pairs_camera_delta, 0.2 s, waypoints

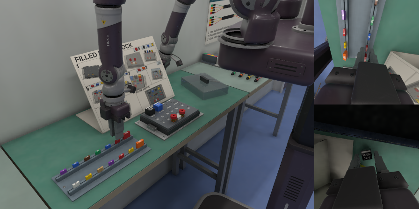R 8 -136 1298, -23 79 56, 39 -46 80, 44. L -135 97 834, -1 87 49, -72 -35 60, 16. Base. Camera 554, 1 -87 -49

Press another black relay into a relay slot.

R: position x=+1 y=+0 z=+0 rotation rx=+0.0 ry=+0.1 rz=-0.1 grip=-40 | L: position x=+0 y=+0 z=+0 | base forward=+0 left=+0 turn_left=+0.0
